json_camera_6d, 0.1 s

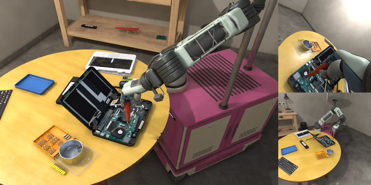R -32 44 822, -9 68 72, -98 -18 4, 2, tips 14 33 104, 16 62 108, 4 34 54, -8 32 49, -18 32 45. Camera 1523, 0 -75 -66
{"arm": {"position": [-0.032, 0.044, 0.822], "rotation": [-0.156, 0.707, -0.690, -0.983, -0.176, 0.041], "gripper": 0.002, "thumb": [0.014, 0.033, 0.104], "index": [0.016, 0.062, 0.108], "middle": [0.004, 0.034, 0.054], "ring": [-0.008, 0.032, 0.049], "little": [-0.018, 0.032, 0.045]}}

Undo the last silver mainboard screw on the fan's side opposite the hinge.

{"arm": {"position": [-0.033, 0.046, 0.824], "rotation": [-0.156, 0.707, -0.690, -0.984, -0.176, 0.041], "gripper": 0.000, "thumb": [0.015, 0.045, 0.099], "index": [0.016, 0.050, 0.106], "middle": [0.005, 0.034, 0.054], "ring": [-0.008, 0.032, 0.050], "little": [-0.017, 0.032, 0.045]}}
